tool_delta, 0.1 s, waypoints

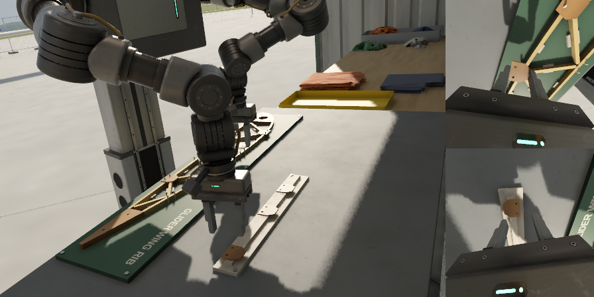R -48 431 675, 0 100 0, -94 0 34, 51. L -1 431 1145, 0 100 0, -94 0 34, 38. Base. Camera 498, -5 36 93, 99 13 0

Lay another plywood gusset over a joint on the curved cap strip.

R509486506500500516500 L483512506500500523490 B500500500
